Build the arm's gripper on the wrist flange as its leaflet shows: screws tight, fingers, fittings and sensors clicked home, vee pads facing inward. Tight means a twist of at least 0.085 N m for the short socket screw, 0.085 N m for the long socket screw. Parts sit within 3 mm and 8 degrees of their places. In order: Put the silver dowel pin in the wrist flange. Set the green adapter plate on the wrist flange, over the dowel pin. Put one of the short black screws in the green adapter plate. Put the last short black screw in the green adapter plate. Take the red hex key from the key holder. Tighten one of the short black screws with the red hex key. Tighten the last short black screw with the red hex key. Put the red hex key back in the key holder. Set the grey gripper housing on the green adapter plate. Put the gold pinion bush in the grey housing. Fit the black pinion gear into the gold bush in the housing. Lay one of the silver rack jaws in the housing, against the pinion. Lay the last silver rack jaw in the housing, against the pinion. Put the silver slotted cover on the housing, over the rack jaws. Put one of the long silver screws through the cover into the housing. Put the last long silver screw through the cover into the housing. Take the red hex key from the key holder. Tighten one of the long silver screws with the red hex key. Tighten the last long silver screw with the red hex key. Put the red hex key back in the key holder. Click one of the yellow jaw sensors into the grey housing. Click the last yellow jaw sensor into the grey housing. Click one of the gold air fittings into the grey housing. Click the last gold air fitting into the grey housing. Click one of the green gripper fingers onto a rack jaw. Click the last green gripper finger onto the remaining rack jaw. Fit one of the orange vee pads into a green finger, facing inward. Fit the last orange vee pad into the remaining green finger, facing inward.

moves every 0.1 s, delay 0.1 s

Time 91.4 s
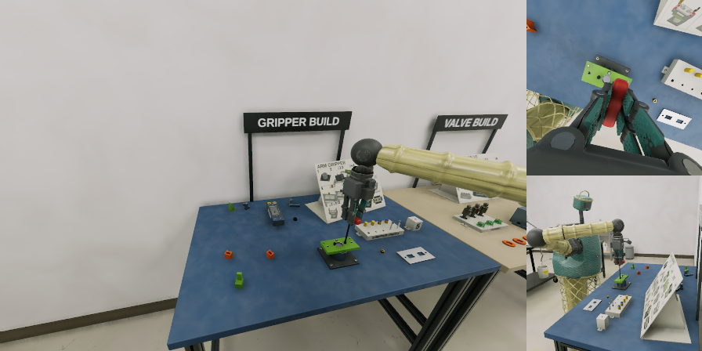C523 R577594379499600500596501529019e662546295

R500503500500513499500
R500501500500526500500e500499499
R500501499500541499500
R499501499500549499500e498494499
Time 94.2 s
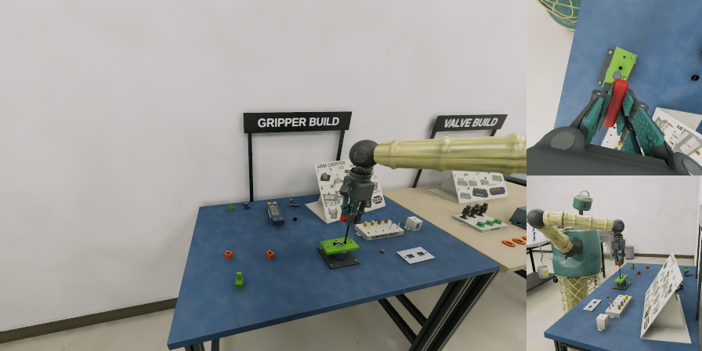C523 R577594380500600500479500598019e651517288

hold
hold
R498500500499497501500e503505502
R498500500499494501500
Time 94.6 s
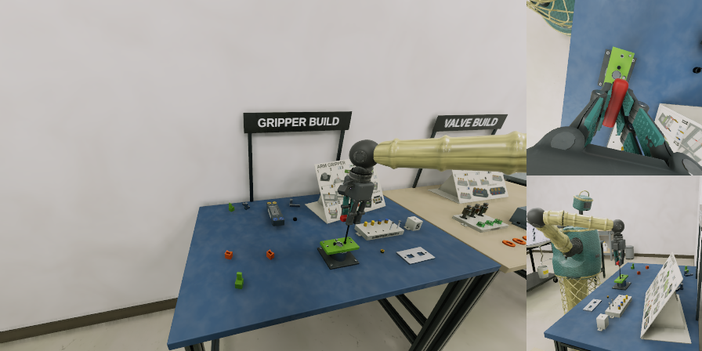C523 R577594380501600500481500598019e651517288

R498500500500495501500
R499500499
hold
hold
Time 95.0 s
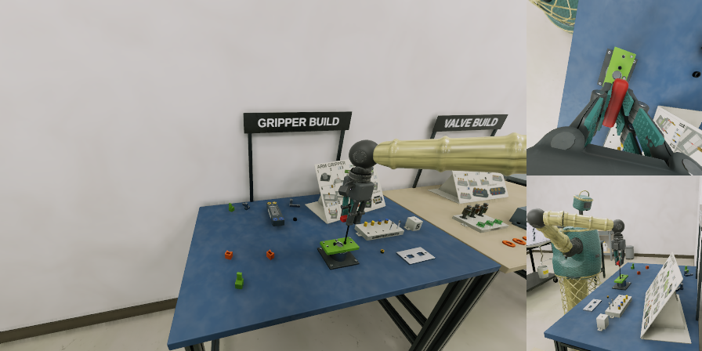C523 R577595379501600501476500597019e652518288

R498488500499494501500
R497478500499486501500
R496478499500472500500e503504500
R496485499500458500500e505510503
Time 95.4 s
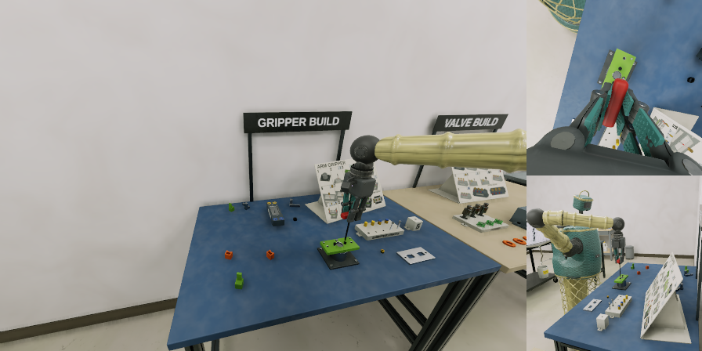C523 R576590379500600500466500594019e652518287

R497492500500452500500e505512504
R497496499500452501500e505512505
R496498498500452501500e505512505
R495499499500451500500e504511506
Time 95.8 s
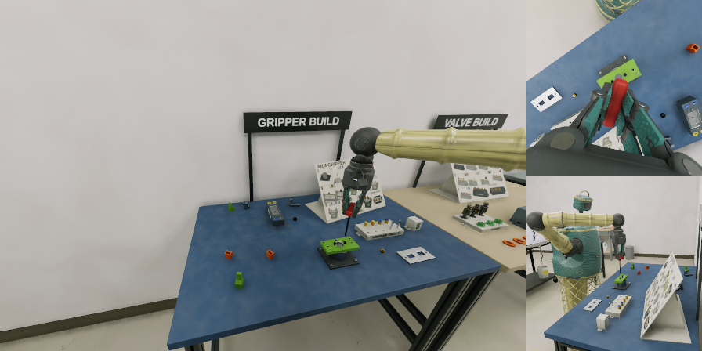C523 R575585379500600500410500543019e655524289

R495500499500451500500e503512506
R496499499500451501500e503511505
R496499499500451500500e503510505
R496499499500452500500e502509506
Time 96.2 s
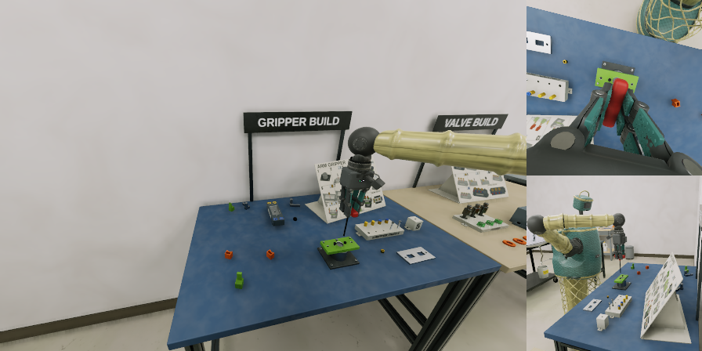C523 R573585378500600500405500470019e656528292

R495500499500451501500e502510505
R495500499500451501500e502509505
R496500499500451500500e502509506
R495499499500452500500e502509505
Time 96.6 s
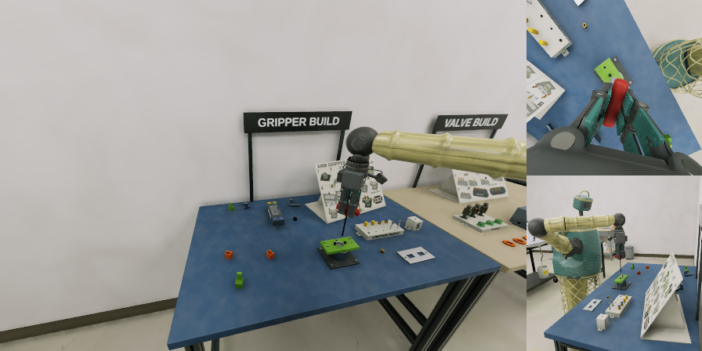C523 R571585378500600500444500417019e657531294

R496499499500451501500e502509504
R496499499500451501500e502509504
R496499499500451501500e501508505
R495500499500451500500e501508505
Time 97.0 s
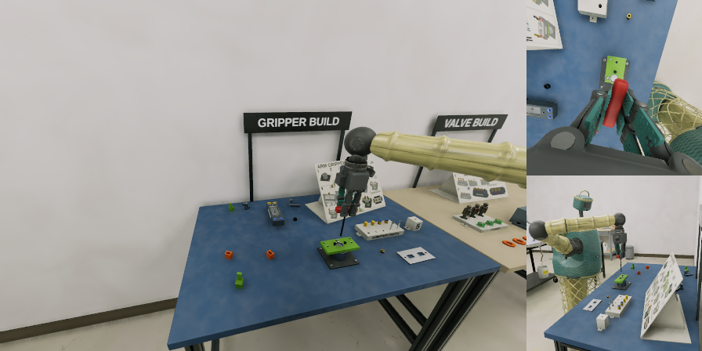C523 R570585378500600500524500403019e657536297

R495499499500451500500e501507504
R496500499500451501500e501508504
R496500499500451501500e502508503
R496502498500452501500e501508504
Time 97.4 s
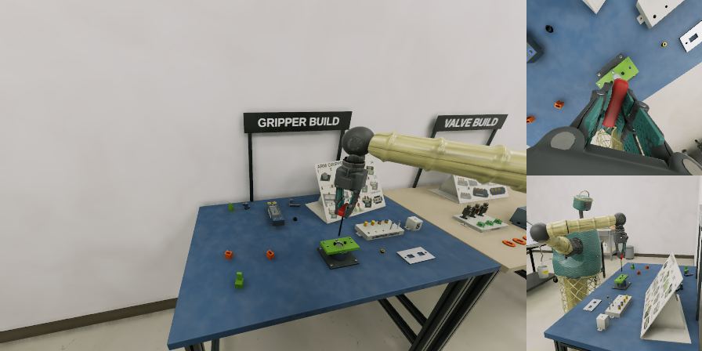C523 R568585378500600500579500438019e658539298

R495504499500454500500e501508504
R496506499500458500500e501508504
R497512499500469500500e502509503
R499515499500482501500
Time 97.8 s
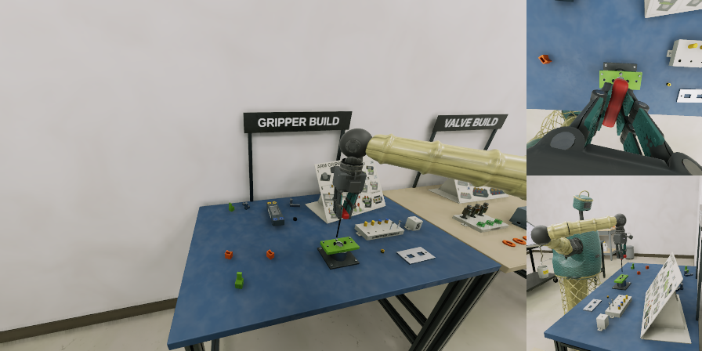C523 R567587377500600500600500509019e658543300

R499512500500492501500
R499507500500497500500
hold
hold
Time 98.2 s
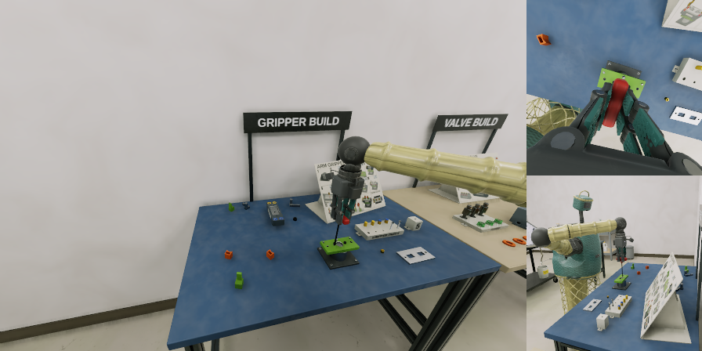C523 R566592377500600500598500521019e658545301

R500500499
hold
hold
hold
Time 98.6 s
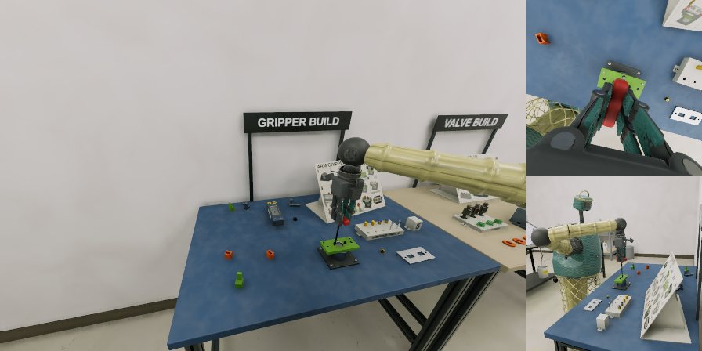C523 R566592377500600500598500521019e659545301

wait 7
R499499500
R498499501
R498500501
R499502500
R500503499
R500503499
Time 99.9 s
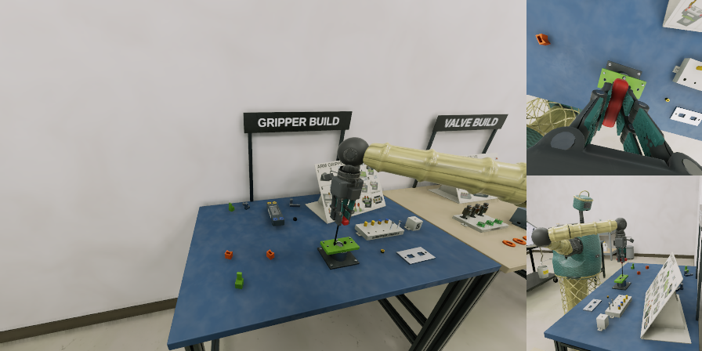C523 R566592377500600500598500521019e658545301

R498502500
hold
hold
hold
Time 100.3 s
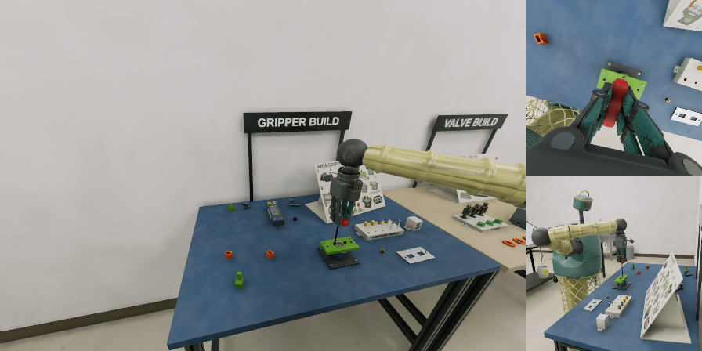C523 R566593377501600500598499521019e658545301

hold
R499500500500513501500
R499501500500527500500
R499501500501538500500e500497498
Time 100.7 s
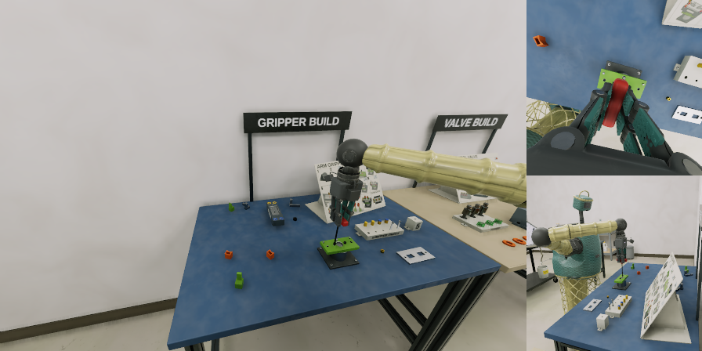C523 R566593377500600500600500507019e658544301

R498501500501546500500
R499501500500550500500e499494498
R498501500500550500500
R498501500500550500500e498492497
